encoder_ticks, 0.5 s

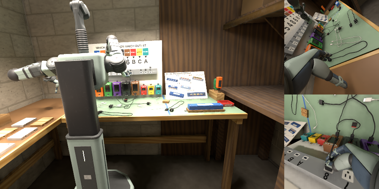R joints 132 -14 23 93 58 -8 -133, 582 -220 286, 67 -74 -1, -2 0 -100, 0, tips 13 34 102, 19 43 104, 6 49 104, -8 34 54. L joints 140 103 52 112 79 -24 -137, 330 381 175, 1 -1 -100, -43 90 -1, 81, tips 13 10 103, 18 -89 104, 3 -90 105, -11 -90 102. Torso joints 828. Base. Camera -905 -417 447, 97 6 -25, 5 -100 -5
3547,1886,2306,3107,2703,1959,535,0,13,34,102,19,43,104,6,49,104,-8,34,54,3640,3216,2634,3327,2944,1778,492,81,13,10,103,18,-89,104,3,-90,105,-11,-90,102,828,0,0,2048

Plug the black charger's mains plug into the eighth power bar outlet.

3533,1882,2291,3065,2696,1956,512,0,16,53,94,17,34,100,4,36,99,-8,34,51,3638,3208,2625,3318,2934,1775,491,81,13,10,103,18,-89,104,3,-89,105,-11,-90,102,828,0,0,2048
